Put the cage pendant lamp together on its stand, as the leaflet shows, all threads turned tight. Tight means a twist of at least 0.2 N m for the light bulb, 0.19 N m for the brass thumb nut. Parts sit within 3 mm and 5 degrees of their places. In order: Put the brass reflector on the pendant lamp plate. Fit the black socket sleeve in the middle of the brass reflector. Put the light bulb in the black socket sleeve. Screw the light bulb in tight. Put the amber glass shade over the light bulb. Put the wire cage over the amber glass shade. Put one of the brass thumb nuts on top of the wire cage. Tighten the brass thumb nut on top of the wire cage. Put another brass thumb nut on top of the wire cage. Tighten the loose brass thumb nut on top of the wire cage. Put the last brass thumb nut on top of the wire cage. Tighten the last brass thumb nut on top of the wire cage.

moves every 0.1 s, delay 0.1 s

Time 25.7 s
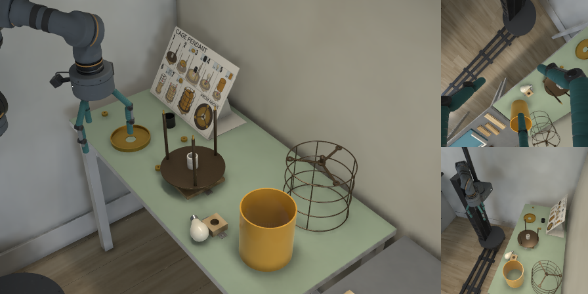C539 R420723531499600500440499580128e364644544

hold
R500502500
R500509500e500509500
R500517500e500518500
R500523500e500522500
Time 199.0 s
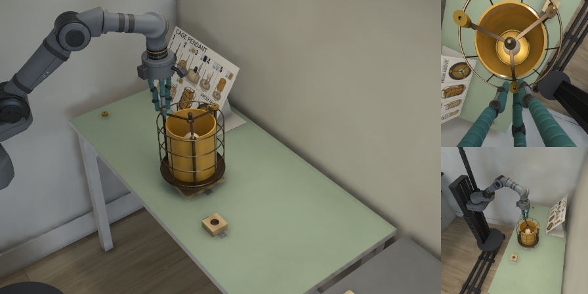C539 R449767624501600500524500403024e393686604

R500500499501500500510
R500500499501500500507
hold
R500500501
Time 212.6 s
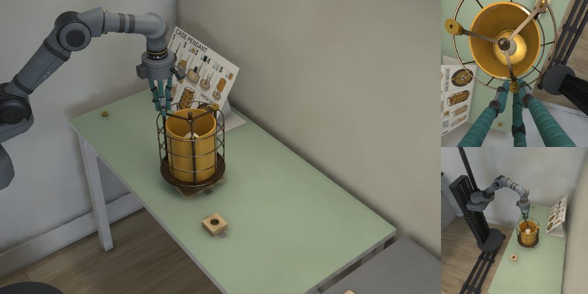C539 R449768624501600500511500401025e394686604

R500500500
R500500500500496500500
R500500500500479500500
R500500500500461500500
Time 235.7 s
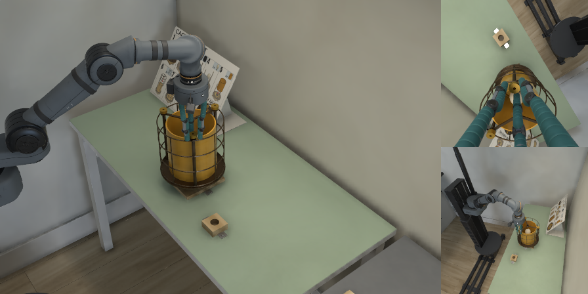C539 R474768590498600501442500418027e420694571

R500500500500499500500
hold
hold
R500500501500504500500
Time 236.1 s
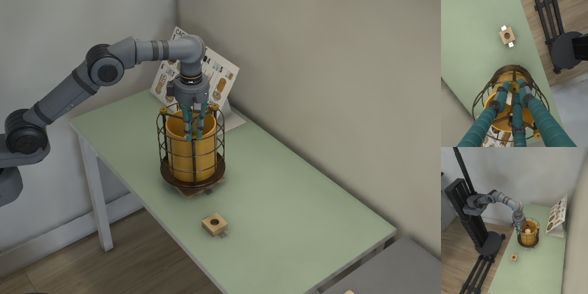C539 R475768590498600501443500418024e420694571

R500500501500525500490
R500500501500547501500
R500500501499558501500
R500500501499560501500
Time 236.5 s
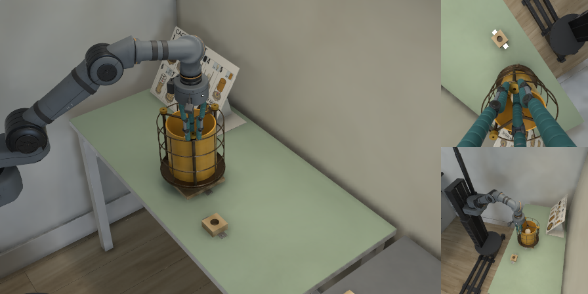C539 R475768590498600501412499453024e420693572

R500500501499559501500
R500500501499560501500
R500500501500560501500
R500500501500560501500
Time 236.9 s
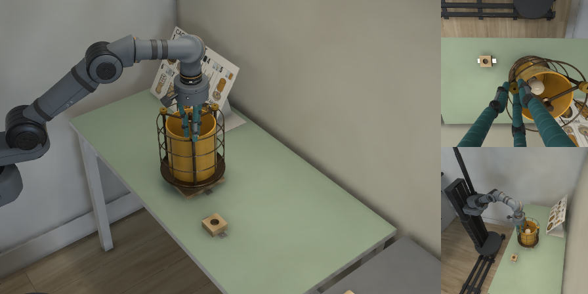C539 R475768590498600501408498540024e419693574

R500500501499560501500
R500500501499559501500
R500500501500559501500
R500500501500560501500
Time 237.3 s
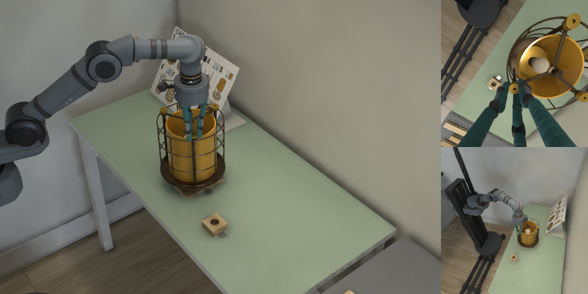C539 R475768590498600501473499596024e419694576

R500500501500560501500
R499500501499560501500
R499500501499560501500e500509508
R499500501500560502500
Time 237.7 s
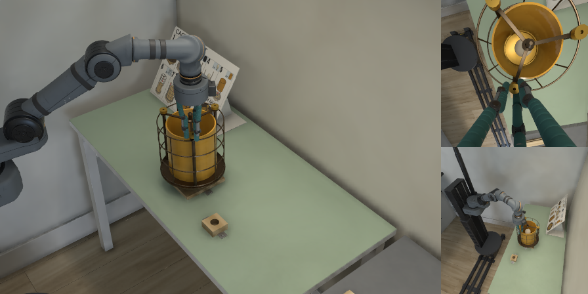C539 R475768590498600501559500581024e418696578

R499500501500559501500
R499500501499559501500
R499500501499560501500
R499500501500560501500
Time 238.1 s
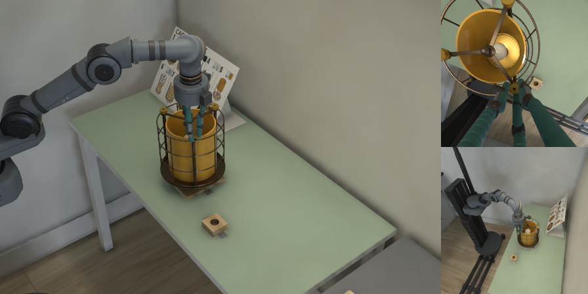C539 R475768590498600501600502505024e418699580

R499500501500560501500
R499500501499559502500e504514503
R499500501499559502500
R499500501500560501500
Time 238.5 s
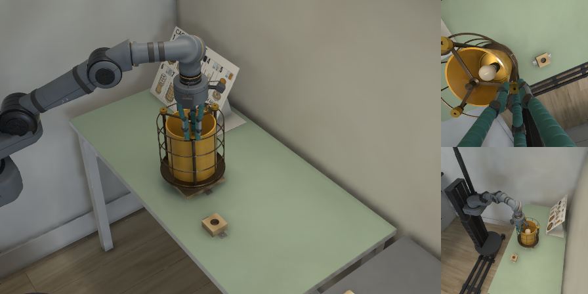C539 R475768590498600501566502425024e419704582

R499500501500560501500
R499500501500556501500e505515502
R499500501500534501500
R499500501500513501500
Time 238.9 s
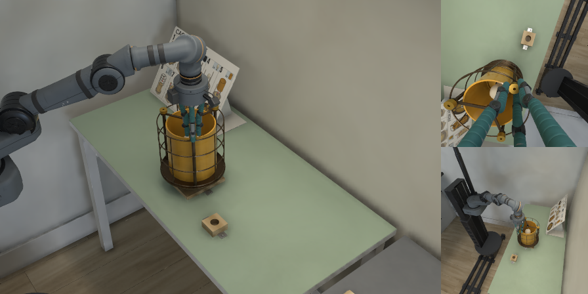C539 R475768590499600501489501401024e419710583

R499500501500502501500
hold
R499500501500499501510
R499500501500500501507
